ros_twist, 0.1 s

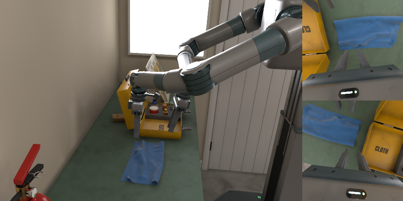R 524 113 96, 26 8 -96, 14 -99 -4, 35. L 680 186 95, 3 4 -100, -7 100 4, 36. Base. Camera 505 1322 738, 9 -92 -38, -99 -11 3

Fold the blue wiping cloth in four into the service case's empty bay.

right_twist: {linear: {x: 0.071, y: 0.021, z: -0.144}, angular: {x: 0.05, y: -0.03, z: -0.18}}
right_gripper: {position: 0.035}
left_twist: {linear: {x: -0.007, y: -0.102, z: -0.144}, angular: {x: -0.05, y: 0.08, z: -0.07}}
left_gripper: {position: 0.036}
cmd_vel: {linear: {x: 0.000, y: 0.000}, angular: {z: 0.00}}
